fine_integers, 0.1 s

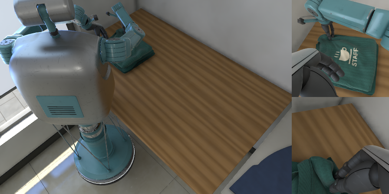R 636 -190 857, -23 13 -97, 84 -48 -26, 0, tips 16 40 126, 22 53 126, 2 48 125. L 320 -123 1042, -34 -38 -86, -94 8 34, 50, tips 15 -14 124, 21 -79 125, 4 -79 125. Base. Camera -694 -447 1888, 59 7 -80, 4 -100 -6
63625,-18959,85747,-25192,-14548,1963,0,1588,4004,12612,2198,5302,12648,214,4768,12472,31994,-12313,104184,18348,-18473,400,4995,1497,-1405,12440,2076,-7901,12503,440,-7900,12517,0,0,0

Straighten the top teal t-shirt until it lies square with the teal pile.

63933,-19077,86043,-25236,-14582,1860,46,1920,7961,10715,1859,2699,11325,536,3808,11928,31998,-12310,104183,18349,-18473,398,5002,1526,-1391,12406,2075,-7920,12504,443,-7923,12549,3,1,1
